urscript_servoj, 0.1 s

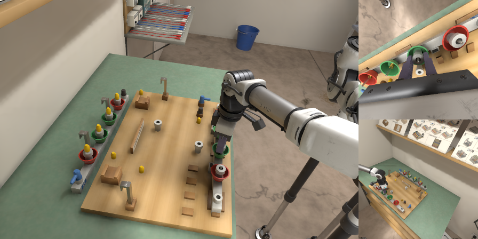R joints -80 99 96 142 89 79 133, 540 52 95, 0 0 -100, 24 97 0, 27. Torso joints 652. Base. Camera 638 628 652, 5 -77 -64, -99 -14 9
servoj([-1.3919, 1.7328, 1.6788, 2.4712, 1.5574, 1.3770, 2.3191])
rq_move(194)
set_torso([0.652])
set_base([0.000, 0.000, 0.0000])

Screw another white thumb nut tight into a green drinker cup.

servoj([-1.3930, 1.7322, 1.6785, 2.4714, 1.5541, 1.3777, 2.3177])
rq_move(170)
